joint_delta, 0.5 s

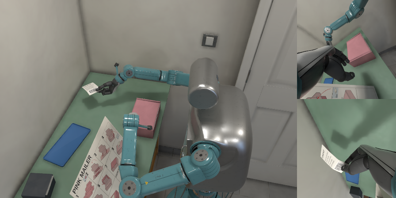R joints 52 45 -32 79 72 -52 158, 693 -312 969, 86 51 0, 0 0 -100, 0, tips 15 41 124, 17 51 125, 6 45 63. L joints 72 22 -61 115 69 -74 7, 412 -38 993, 2 -9 -100, -26 96 -9, 35, tips 15 -22 124, 21 -72 125, 4 -72 125. Torso joints 280. Base. Camera 195 885 2085, 11 -72 -68, -99 -17 1

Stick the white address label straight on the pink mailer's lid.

R451543522568543495479500t501512495i502488495m500500500 L500500500502499500502501t500500500i500500500m500500500 B500501492
